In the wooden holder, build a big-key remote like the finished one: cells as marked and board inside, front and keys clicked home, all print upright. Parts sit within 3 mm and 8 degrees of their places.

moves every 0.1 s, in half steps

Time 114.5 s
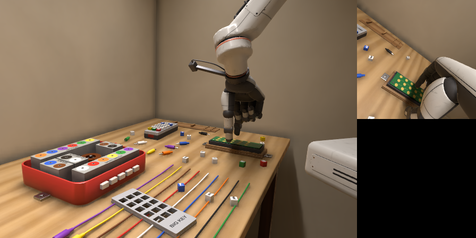C512 R543557450501600501549499587036t521526677i521606678m509562605r486557594l470555584e594416388

hold
hold
hold
Rt500499500i500502500m499500501
Rt500490502i501512503m499501514
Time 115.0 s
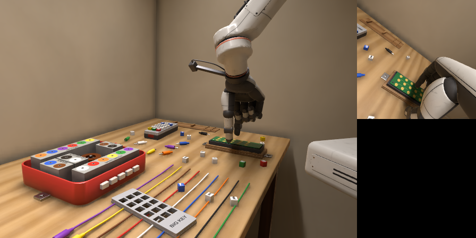C512 R544557450501600500549499587036t521526677i521607678m509562605r486557594l470555584e594416389

Rt500475502i506527502m497520549
Rt500465499i506534499m498552566
Rt500469497i506526497m500581554
Ri508516497m502560524
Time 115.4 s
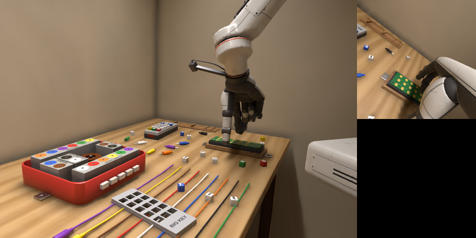C512 R544557450501600500549499587112t521492677i527642678m506610674r486557594l470555584e594416389

Rt500492498m503535503
Rm501514499
hold
hold
